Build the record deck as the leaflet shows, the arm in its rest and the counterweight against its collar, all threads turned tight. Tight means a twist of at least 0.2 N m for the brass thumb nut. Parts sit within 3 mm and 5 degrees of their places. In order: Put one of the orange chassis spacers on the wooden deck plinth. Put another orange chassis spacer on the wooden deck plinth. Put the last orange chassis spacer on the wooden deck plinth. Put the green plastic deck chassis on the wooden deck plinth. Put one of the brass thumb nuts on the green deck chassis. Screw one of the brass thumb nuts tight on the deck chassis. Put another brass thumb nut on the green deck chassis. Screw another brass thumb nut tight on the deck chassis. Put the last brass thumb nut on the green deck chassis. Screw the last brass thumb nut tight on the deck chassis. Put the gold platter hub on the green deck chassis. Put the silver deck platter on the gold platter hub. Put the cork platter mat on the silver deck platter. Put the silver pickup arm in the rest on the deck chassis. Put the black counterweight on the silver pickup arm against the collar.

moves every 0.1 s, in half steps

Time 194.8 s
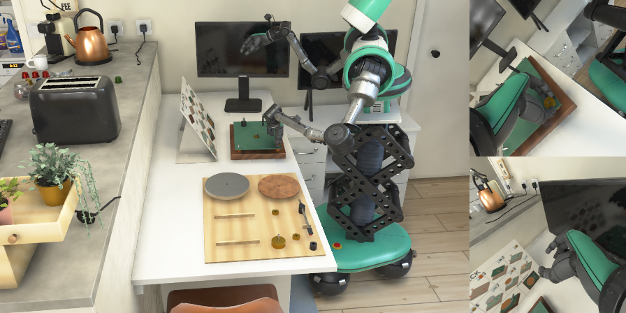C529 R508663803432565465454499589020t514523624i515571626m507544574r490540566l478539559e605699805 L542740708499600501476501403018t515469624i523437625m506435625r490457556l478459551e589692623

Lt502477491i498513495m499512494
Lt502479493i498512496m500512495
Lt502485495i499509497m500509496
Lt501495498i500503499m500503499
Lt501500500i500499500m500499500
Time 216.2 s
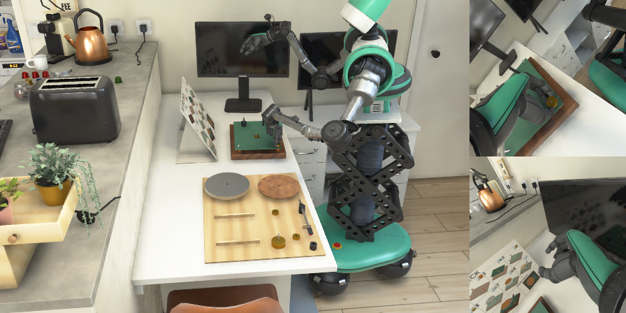C529 R508663803432565465454500589020t514523624i515571626m507544574r490540566l478539559e605699805 L541740708499600502475502403017t512469624i524434626m506440625r490457556l478458551e587689622

Lt504489497i499509497m500504498
Lt501496499i500503499m500502499
Lt499500500i500499500m499500500
Lt500501500m500499500
Lt500502500i500499500m500499500
Lt501502500i500498500m501499499
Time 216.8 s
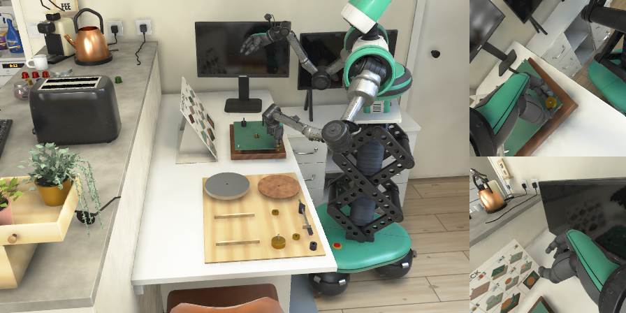C529 R508663803432564465454499589020t514523624i515571626m507544574r490540566l478539559e605699805 L542740708499600502475502403021t511471624i524433626m505436626r490457556l478458551e587689621

Lt502506500i500495500m501495499r500501501l500501501
Lt503508500i500494499m501491499r500501502l500500503
Lt503506500i500496499m501491499r500502506l500501504
Lm501494500r500501504l501502506
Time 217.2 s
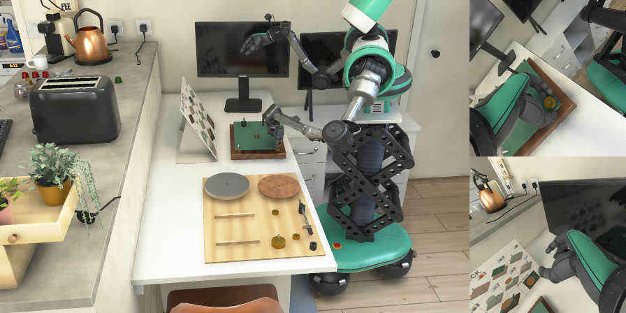C529 R508663803432564465454499589020t514523624i515571626m507544574r490540566l478539559e605699805 L543740708500600502474502403036t514478624i524427625m506427624r490459560l478459554e587689621

L500500500500494500500m500499500r500503504
L500500500500462500500t501501501m500501501r500502503l500501502
L501500497498428501500r500501503l500500502
L502500499500412500500r500500502
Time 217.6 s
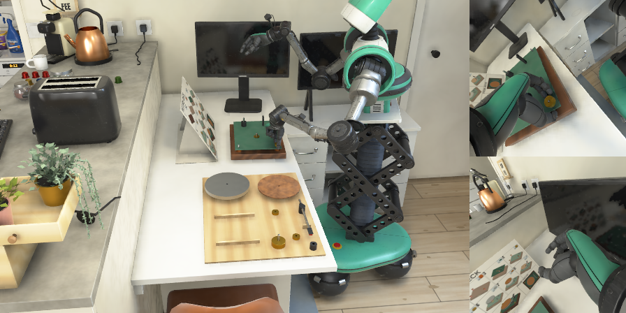C529 R508663803432564465454499589020t514523624i515571626m507544574r490540566l478539559e605699805 L543740707499600500509500400037t515479625i524427625m506427625r490461564l478460558e591687617

L502498499500410500500r500500502
L503498501500410500500i500501500r500499502
L501500502501408502500l501501501e546540509
L499500503501408502500
